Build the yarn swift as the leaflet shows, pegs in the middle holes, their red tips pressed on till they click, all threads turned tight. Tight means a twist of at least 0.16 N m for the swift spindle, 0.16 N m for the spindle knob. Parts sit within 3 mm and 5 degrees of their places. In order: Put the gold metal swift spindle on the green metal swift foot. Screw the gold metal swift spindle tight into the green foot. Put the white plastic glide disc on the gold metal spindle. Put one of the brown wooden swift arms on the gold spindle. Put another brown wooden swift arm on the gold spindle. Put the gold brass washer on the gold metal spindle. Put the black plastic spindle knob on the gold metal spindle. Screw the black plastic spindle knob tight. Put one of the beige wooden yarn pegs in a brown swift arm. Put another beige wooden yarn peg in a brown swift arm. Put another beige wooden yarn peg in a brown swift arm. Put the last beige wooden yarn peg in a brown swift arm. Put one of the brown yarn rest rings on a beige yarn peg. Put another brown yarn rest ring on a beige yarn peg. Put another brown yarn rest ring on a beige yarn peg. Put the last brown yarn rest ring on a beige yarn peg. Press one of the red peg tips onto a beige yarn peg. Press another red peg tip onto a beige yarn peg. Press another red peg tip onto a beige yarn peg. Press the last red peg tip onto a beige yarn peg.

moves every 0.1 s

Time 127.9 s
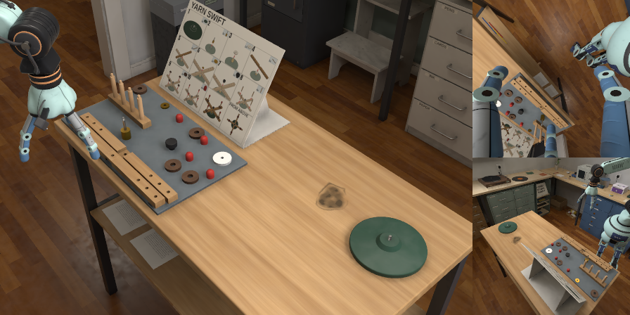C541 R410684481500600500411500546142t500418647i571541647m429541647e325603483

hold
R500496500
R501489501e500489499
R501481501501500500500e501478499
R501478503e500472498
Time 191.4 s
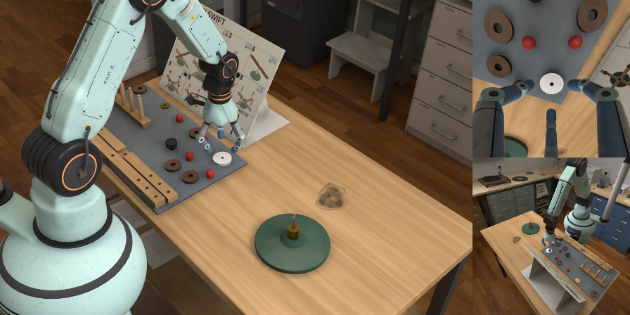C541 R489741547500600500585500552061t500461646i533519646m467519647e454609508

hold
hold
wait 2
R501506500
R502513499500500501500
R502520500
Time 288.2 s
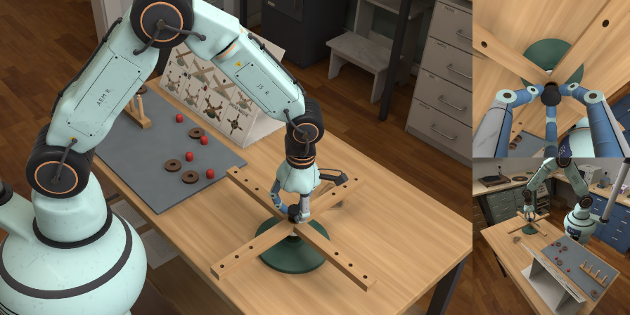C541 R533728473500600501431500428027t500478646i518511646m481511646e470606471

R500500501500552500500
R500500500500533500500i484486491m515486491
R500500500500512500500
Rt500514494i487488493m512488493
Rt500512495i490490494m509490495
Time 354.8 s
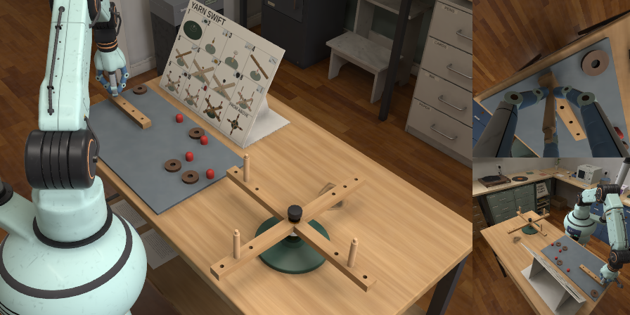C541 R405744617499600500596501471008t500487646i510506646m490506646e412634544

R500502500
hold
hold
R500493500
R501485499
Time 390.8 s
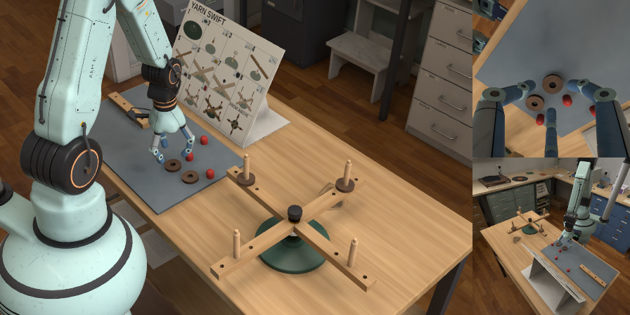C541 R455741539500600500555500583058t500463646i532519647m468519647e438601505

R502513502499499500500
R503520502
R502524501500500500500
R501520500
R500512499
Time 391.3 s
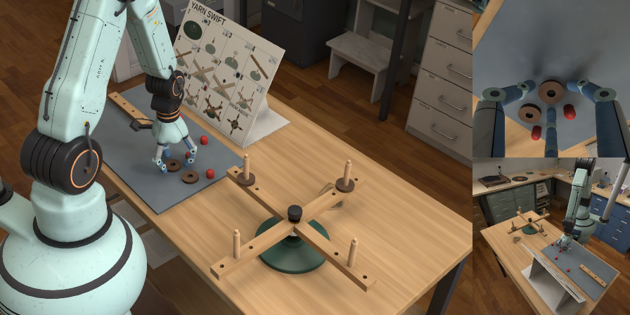C541 R456750540500600499555501584058t500463646i532519647m468519647e442607513

R499505499
hold
hold
Rm500499500
Rt500505501i495497500m505496500
Rt500501500i498499499m502498499
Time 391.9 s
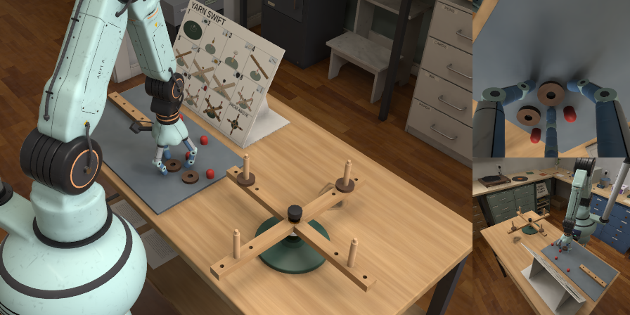C541 R456751540500600500555500584057t500464646i532519647m468519647e443608513

Rt500504499i493496498m507496498
Rt500506498i490494497m510494497
Ri491494498m509495498
R500501500t500505499i494496499
Rt500504500i496497500m504498500
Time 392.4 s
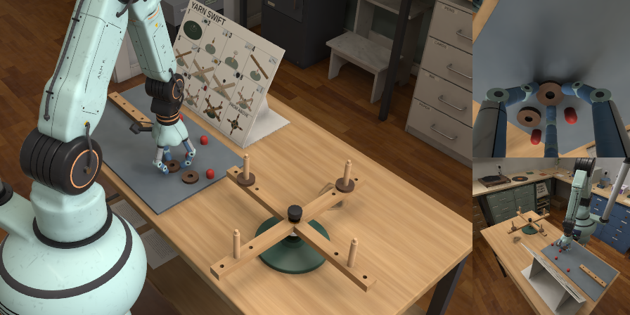C541 R456752540500600499555501584040t500470646i524513645m477513645e443608514

Rt500505499
Ri495498499m505497499
Rt500505499i495497499
hold
R500500500
R500494500
R502486499
R507474491
R513464481
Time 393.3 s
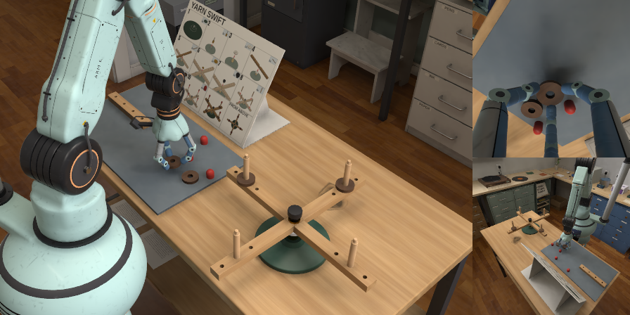C541 R458746539500600499555501584039t500470646i523514645m477513645e441604508

R521463468500501500500
R527466458
R530470452499501500500
R530474449499502500500
R530476448
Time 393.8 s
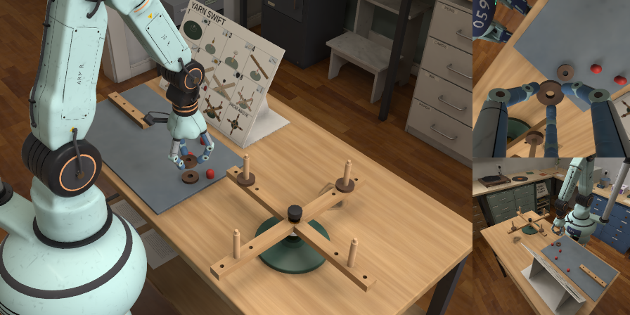C541 R472728516500600500556500583039t500470646i523514645m477513645e436593485

R529477447499501499500
R527477446499502499500
R526476445
R525476445498502500500
R524477444
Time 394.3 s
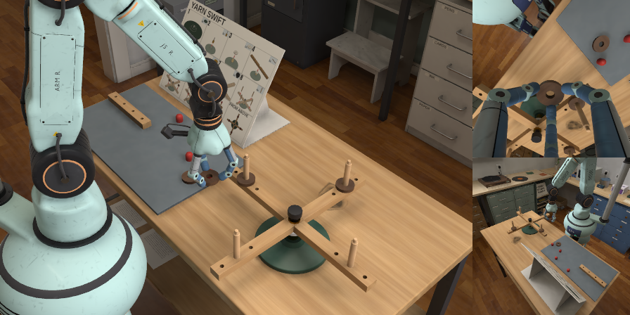C541 R487714487500600501559500581039t500470646i523514645m477513645e429589472

R522477444499501500500
R521478443499502500500
R519481444
R517487446498501499500
R514497455498501499500
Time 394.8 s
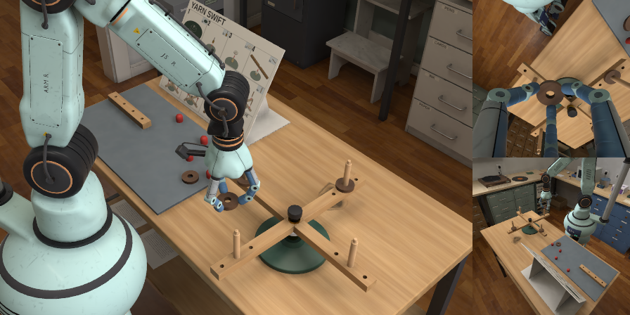C541 R497704456500600501561499579039t500470646i523514645m477513645e429589467

R510507466
R506511480499501500500
R503510492i494497498m504496499
R501506498
R500503500
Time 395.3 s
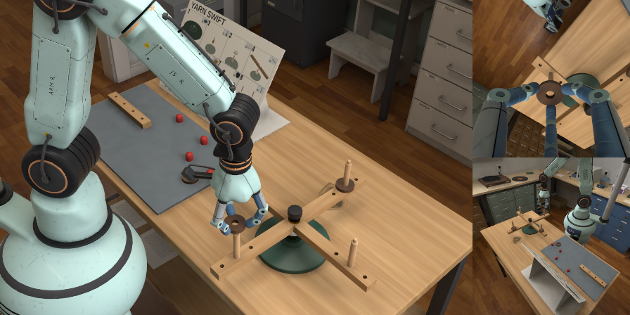C541 R500708446500600500562500579039t500470646i523514645m477513646e436590464

hold
hold
R500500500
Ri496496498m505497498
hold
hold
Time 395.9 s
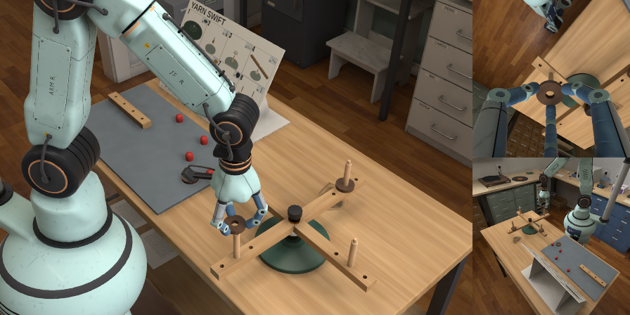C541 R500708446500600500562500579039t500470646i523514645m477513646e436590464

R501504500
R502509501
R502512501
R501512500
R500510500
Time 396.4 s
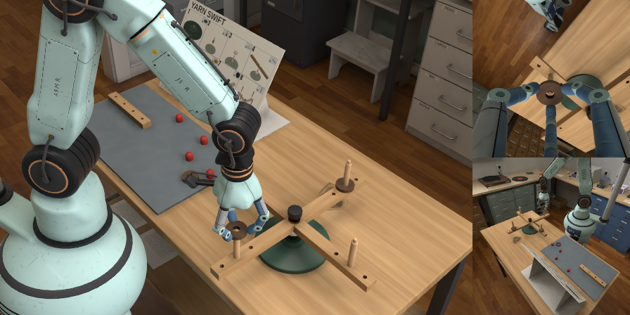C541 R501713447500600500562500579039t500470646i523514645m477513646e439591464

R499508500
R500506500
R500505500
hold
R500501500
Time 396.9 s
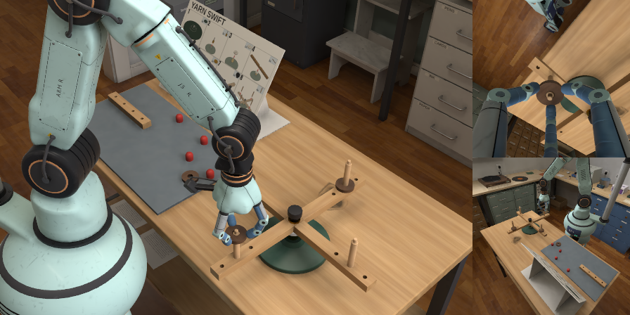C541 R501716447500600500562500579039t500470646i523514645m477513646e442592463

hold
hold
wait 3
R500506500
R500513500i496495498m506497498
R500520500
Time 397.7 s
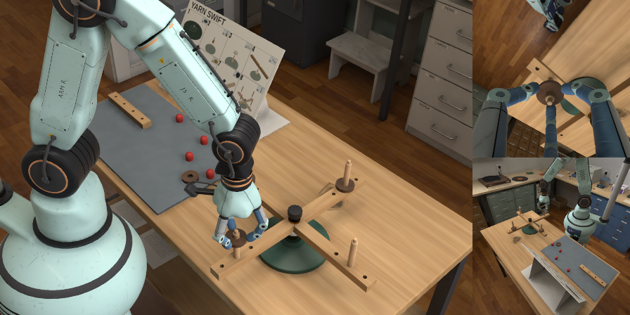C541 R501720447500600500562500579039t500470646i523513645m477513646e444592463

R500525500
R500527500
R500525500
R500517500
R500510500
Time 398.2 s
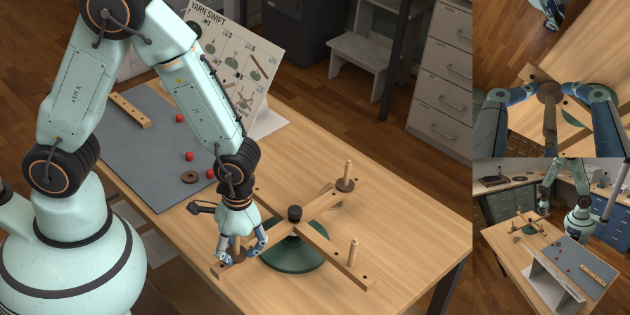C541 R501732446500600500562500579039t500470646i524513645m478513646e454597461

hold
hold
R499500500
Ri495497498m504496498
R500500500
Rt500503499i497498499m502498499
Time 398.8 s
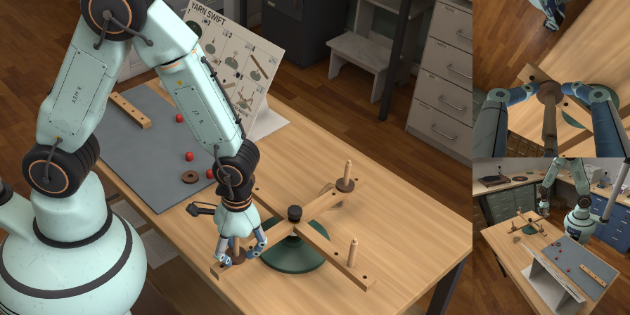C541 R501732446500600500562500579039t500470646i523513645m477513646e455597460

Rt500501500i500499500m500501500
Rt500498500i502501500m498501500
Rt500496500i504502500m497502500
Rt500493500i507504500m492504500
Ri506504501m493504501
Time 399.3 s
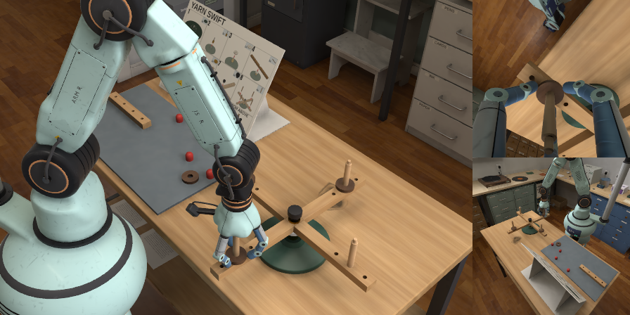C541 R501732446500600500562500579045t500467646i526515645m475514646e455597460

hold
hold
Ri501501500m499501500
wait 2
R500493500
R500483500
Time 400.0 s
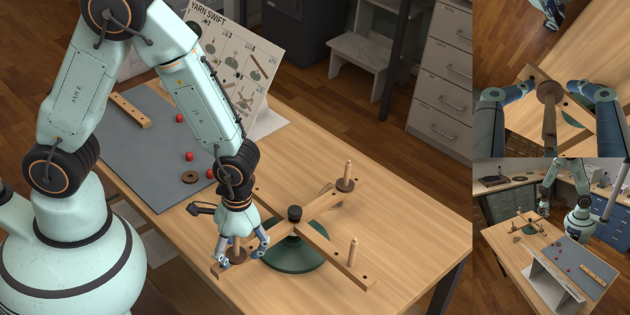C541 R501731446500600500562500579058t500462646i532518646m468518646e454597461

R500468500t500501500
R500457500
R500457503
R498465509
R494477524500501501500
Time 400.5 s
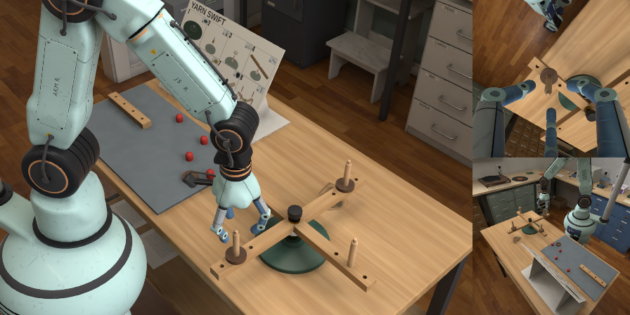C541 R500712448501600500562500579057t500463646i532518646m468518646e438591464

R489490540500503501500
R485503552500504500500
R481512560500505500500
R480518562501505500500
R479520561501505500500
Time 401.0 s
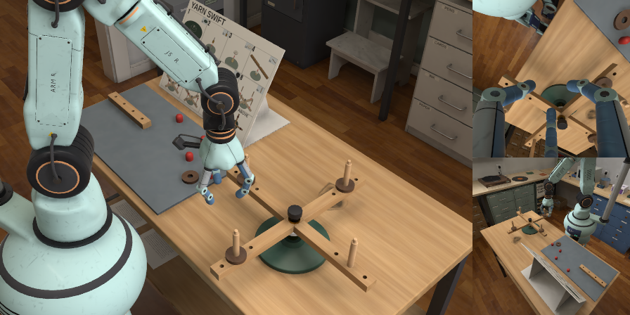C541 R492713476501600498568501574057t500463646i532518646m468518646e430589471

R477520561501505500500
R475521561501505501500
R475521560502505501500
R475522559502506500500
R474525556502506500500
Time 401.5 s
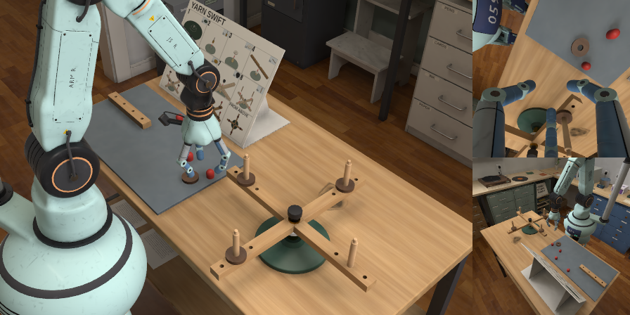C541 R478724509501600498575501566057t500463646i532518646m468518646e436592481

R475528552502505500500
R480529541502504500500
R486529528501504501500
R492523515501503501500
R497515506
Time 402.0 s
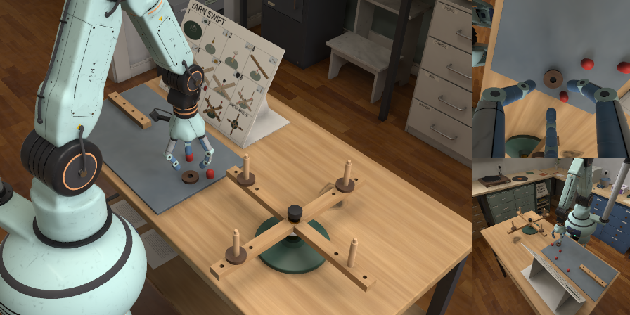C541 R469739528500600498580501560057t500463646i532518646m468518646e443599498

R499508501
R499504500501501500500
hold
hold
hold
hold
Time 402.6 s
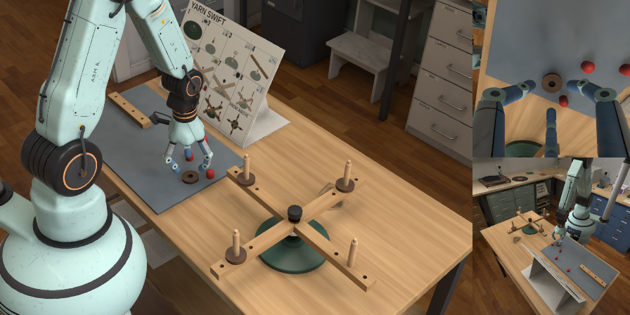C541 R469741528500600499580500560057t500463646i532518646m468518646e444600499

hold
R501506500
R501513501
R501520501
R501523500
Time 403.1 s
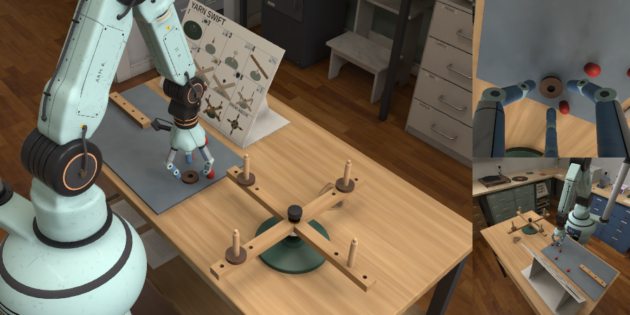C541 R469747529500600499580501560057t500463646i532518646m468518646e447604503

R500519500
R500512500
R500505500
hold
hold
Rt500511500i491495500m509495500
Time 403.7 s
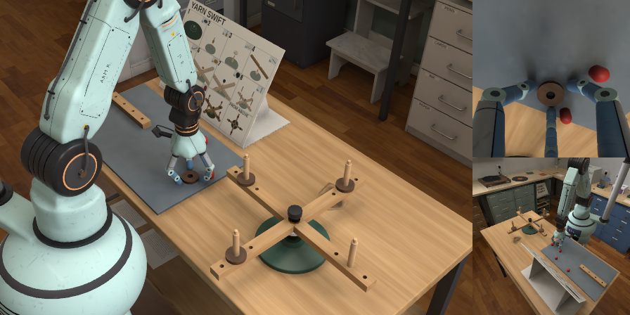C541 R469752529500600500580500560057t500463646i532518646m468518646e451607507

Rt500503500i497498500m503498500
Rt500506498i492495498m508495498
Rt500506498i491495498m509495497
hold
hold
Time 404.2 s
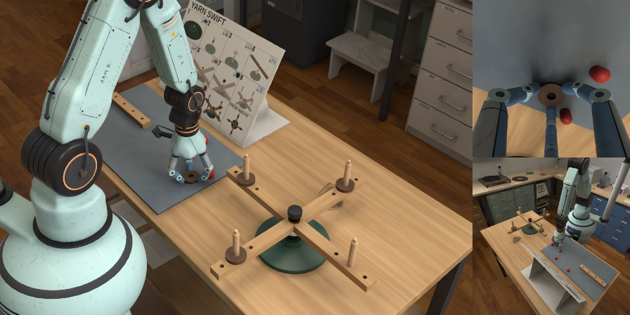C541 R469752529500600499580500560040t500472645i524514645m476514645e451607507

hold
hold
R500493499
R500483499
R502468497500499501500
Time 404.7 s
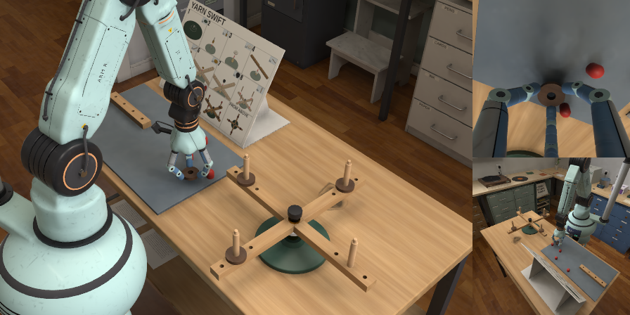C541 R469748528500600499580500560040t500472646i524514646m476514645e449605504

R506455494
R514447487500498500500
R522446479499497500500
R531450471499497500500
R537457466499496500500
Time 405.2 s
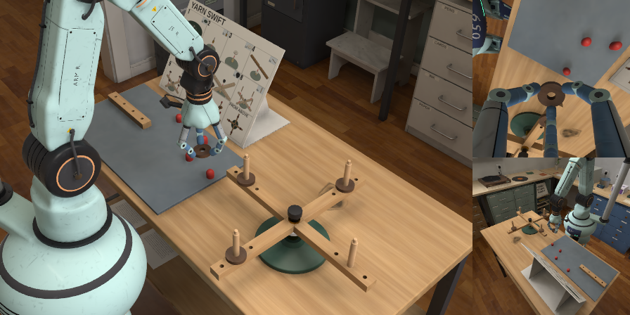C541 R481719517500600500577500564040t500472646i524514646m476514645e436592484

R540465461499496500500
R543471458499495500500
R546476456499495500500
R547480455499495500500
R547485454499495499500
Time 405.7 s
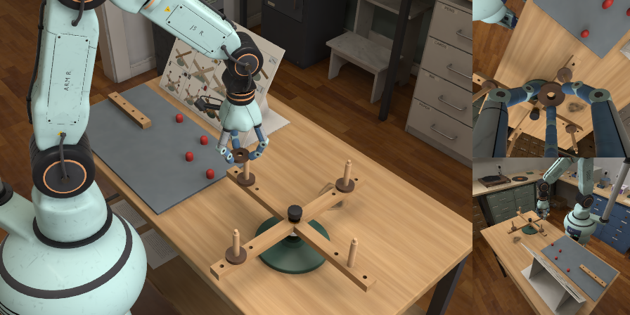C541 R502705497499600500571501570040t500472646i524514646m476514645e436591475

R548488453499495499500
R549490453499495499500
R550491452499495499500
R549491452499495499500
R548491452499495499500
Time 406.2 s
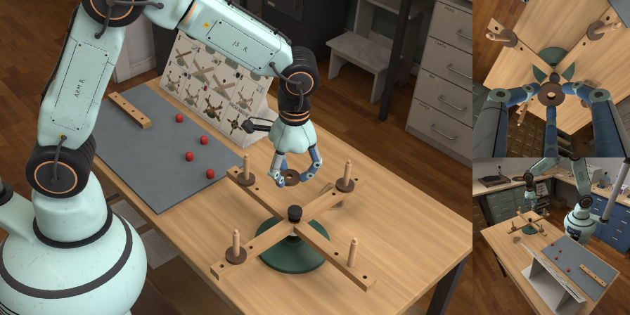C541 R528699471500600500564500577040t500472646i524514646m476514645e452596470

R549493452499495500500
R549497453499495500500
R548503454499496499500
R544510457500496499500
R534518466500496499500
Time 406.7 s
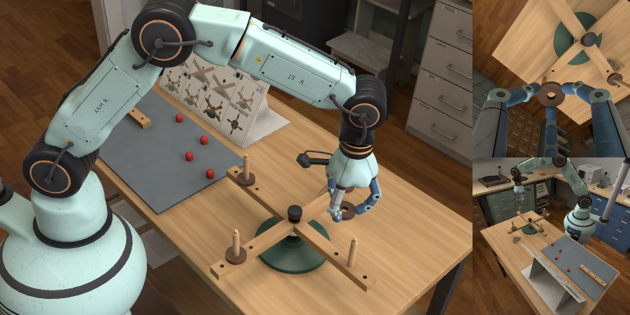C541 R556699445499600500557500582040t500472646i524514646m476514645e473608459

R523524476
R512522487499499499500
R505515496499499499500
R502507499
R500503500
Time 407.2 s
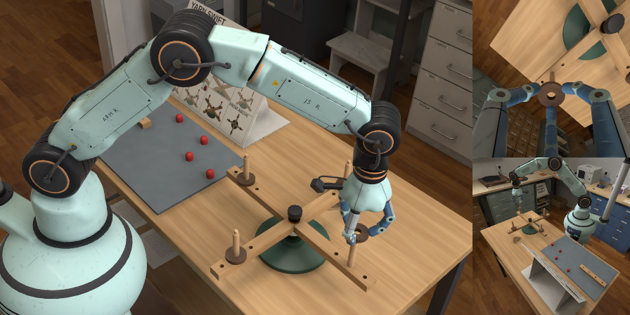C541 R560707440500600499555501584040t500472646i524514646m476514645e480615456

R500502500i494497497m505497499
hold
hold
hold
hold
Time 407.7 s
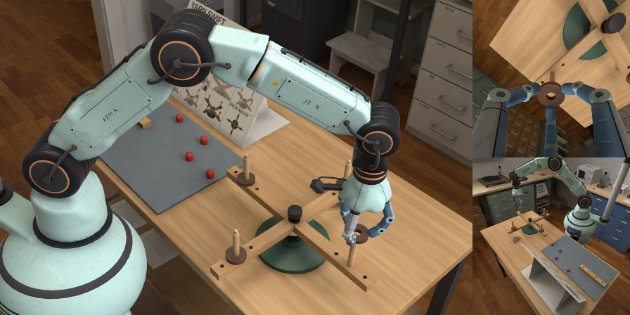C541 R560708440500600499555500584039t500472646i523513645m475514646e480615456

R499504501
R499508502
R499511502i495498499
R500512501
R500511500
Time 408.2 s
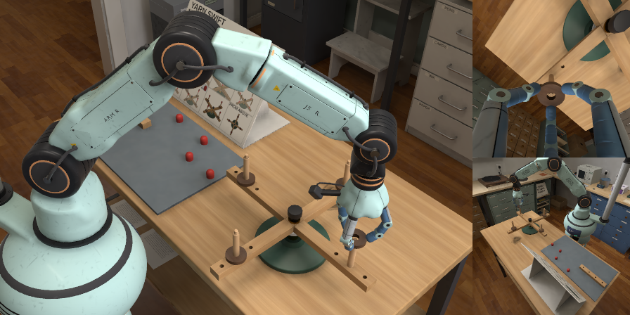C541 R560712441500600499555500584040t500472646i524514645m475514646e481616456

R500508500
R500506500m506497498
R500505500
R500503500
R500501500
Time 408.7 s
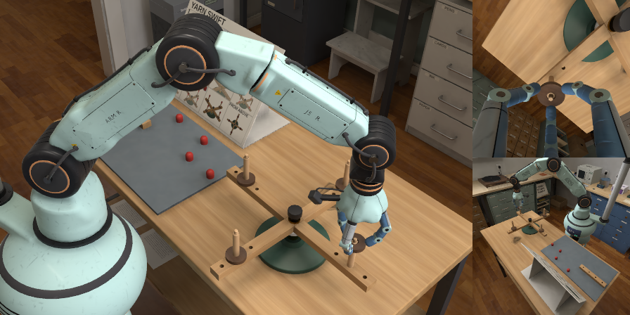C541 R560716441500600499555500584040t500472646i524514645m475514646e482617456

hold
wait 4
R500506500
R500513500
R500521500
R500526500
